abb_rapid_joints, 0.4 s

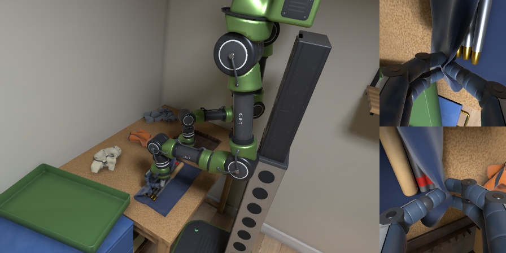R joints -36 -15 102 11 -97 44, 333 -62 94, 41 -6 -91, 90 -12 42, 0, tips 0 -5 141, 12 11 145, -12 12 144. L joints -5 -21 105 -1 -101 -3, 344 197 90, 40 -5 -91, -91 12 -40, 0, tips 0 11 144, 12 -5 145, -12 -4 147. Torso joints 816. Base. Camera -36 956 939, 25 -81 -52, -92 -37 13
T_ROB_R: MoveAbsJ [-36.1,-15.4,101.7,10.5,-97.3,44.3], vmax, fine, tool0;
T_ROB_R: g_MoveTo 0.0;
T_ROB_R: Set_thumb [0.0,-4.8,141.4];
T_ROB_R: Set_index [11.5,10.7,144.5];
T_ROB_R: Set_middle [-11.5,11.6,144.3];
T_ROB_L: MoveAbsJ [-4.9,-20.8,105.3,-0.7,-100.6,-2.7], vmax, fine, tool0;
T_ROB_L: g_MoveTo 0.0;
T_ROB_L: Set_thumb [0.0,11.3,144.1];
T_ROB_L: Set_index [11.5,-4.8,145.3];
T_ROB_L: Set_middle [-11.5,-4.4,146.9];
Set_torso [815.9];
Set_base [0.0,0.0,0.0];

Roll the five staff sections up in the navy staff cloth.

T_ROB_R: MoveAbsJ [-32.9,-13.0,101.4,10.4,-100.3,41.5], vmax, fine, tool0;
T_ROB_R: Set_thumb [0.0,6.8,134.7];
T_ROB_R: Set_index [11.5,-0.2,139.7];
T_ROB_R: Set_middle [-11.5,0.9,140.2];
T_ROB_L: MoveAbsJ [-5.3,-17.4,104.6,-0.6,-103.3,-2.4], vmax, fine, tool0;
T_ROB_L: Set_thumb [0.0,-7.4,135.0];
T_ROB_L: Set_index [11.5,9.0,138.5];
T_ROB_L: Set_middle [-11.5,13.0,138.0];
Set_base [-0.1,0.0,0.0];
